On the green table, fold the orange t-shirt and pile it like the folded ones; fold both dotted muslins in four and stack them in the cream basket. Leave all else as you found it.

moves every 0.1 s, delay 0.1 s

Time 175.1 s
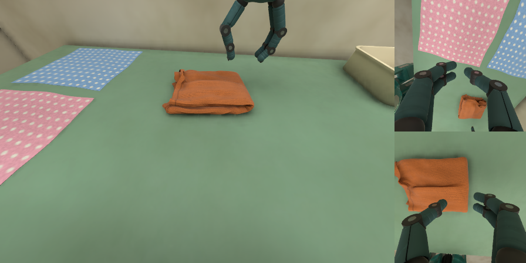C548 R528529338499600501600501502049t500466646i512533646m488532646e585463289 L411506306500600501493499600014t500516646i512485647m488485647e371436245 E500549

R501507500t500505499
R502511501500500501500t500503500
R503513501500500503500t500506499i500496500m500496500
R504515501500500503500t500499500i500499500m500500501
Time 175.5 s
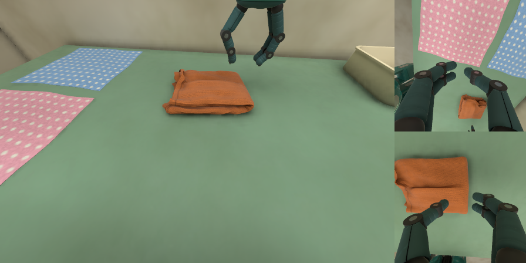C548 R528531339499600501600501502043t500470645i512530646m488530646e585464289 L411506306500600501493499600014t500516646i512485647m488485647e371436245 E500549

R504516501500500502500t500499500
R502516501500500502500m500501500
R501516500500500503500
R502515500
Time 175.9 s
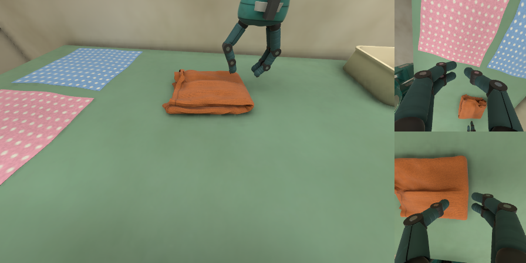C548 R529538339495600500600505502042t500470645i512529646m488529647e587469288 L411506306500600501493499600014t500516646i512485647m488485647e371436245 E500549

R502515500500500502500
R500515500
R500515500
R500516500
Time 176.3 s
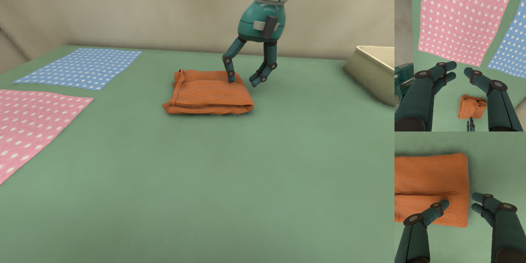C548 R530545339492600500600508502042t500470645i512529646m488529646e587472287 L411506306500600501493499600014t500516646i512485647m488485647e371436245 E500549

R500515500
R500512500
R500509500
hold
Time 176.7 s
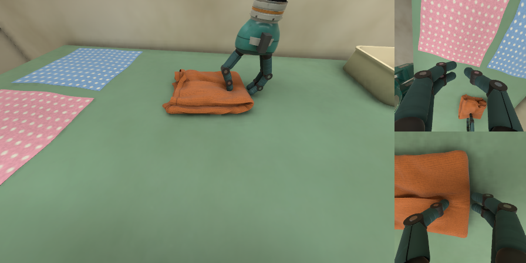C548 R530551339491600500600509502042t500470645i512529646m488529646e586476287 L411506306500600501493499600014t500516646i512485647m488485647e371436245 E500549

Rt500498501
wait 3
Rt500497501
hold
hold
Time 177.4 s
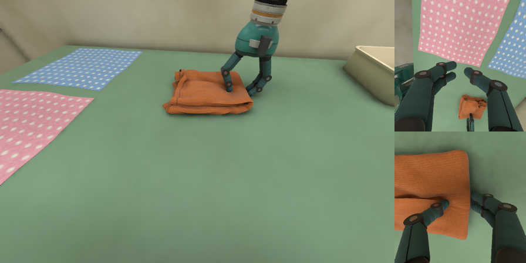C548 R530551339491600500600509503042t500470645i512529646m488529646e586476287 L411506306500600501493499600014t500516646i512485647m488485647e371436245 E500549

hold
R500503500500500500500t500503501i500495500m500495500
R499503500500500501500t500504500
R498503500500500501500t500504500
R499503500500500501500t500504500i500495500m500495500
R499503500500500501500t500504500m500495500
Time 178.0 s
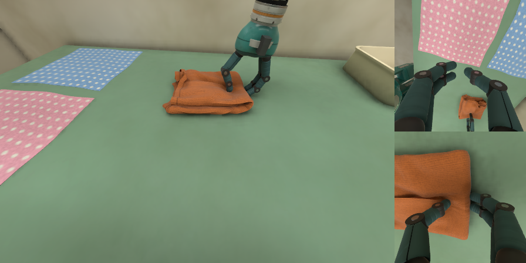C548 R529551339489599501599511503034t500473645i512525646m488525646e587477287 L411506306500600501493499600014t500516646i512485647m488485647e371436245 E500549

R499503500500500501500i500495500
R499503500500500501500t500504500i500495500m500495500
R499502500500500501500i500495500m500495500
R499502500500500501500t500503501i500495500m500495500
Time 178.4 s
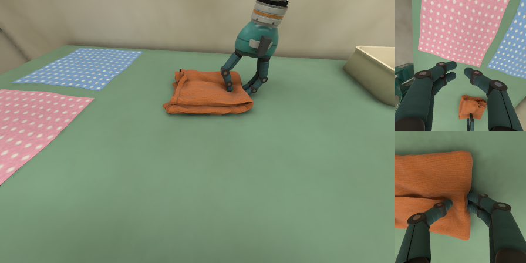C548 R528552339486599501599514503025t500478645i512520647m488520647e588477286 L411506306500600501493499600014t500516646i512485647m488485647e371436245 E500549

R499502500500500502500t500503501i500495500m500495500
R498502499t500504501i500495500m500495500
R498503499499501502500t500505500i500495500m500494500
R498503500t500505500i500495500m500494500
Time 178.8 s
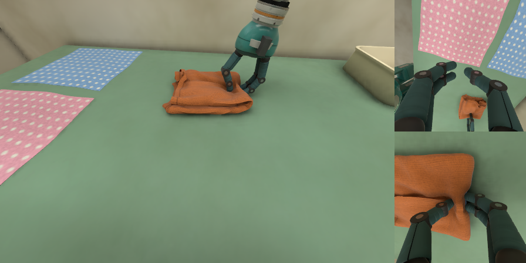C548 R527551339483599501598517503017t500481646i512514647m488515647e588478286 L411506306500600501493499600014t500516646i512485647m488485647e371436245 E500549

R499503500500500501500t500505500i500494500m500494500
R499502500500500502500t500505500i500494500m500494500
R499503499500500502500t500505500i500494499m500493499
R499503499500500501500t500500499i500493499m500493499
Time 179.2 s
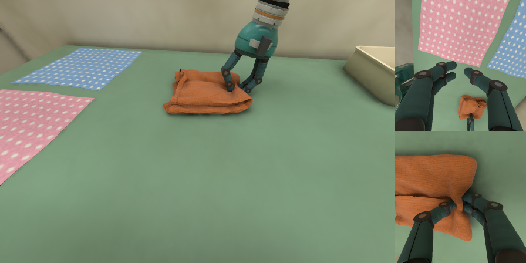C548 R527551339479598501598521502008t500485646i512510648m488510648e589478286 L411506306500600501493499600014t500516646i512485647m488485647e371436245 E500549

R499503500500500501500i500493499m500492499
R499503500i500493499
Ri500496499m500495499
Rt500505499i500497498m500496498
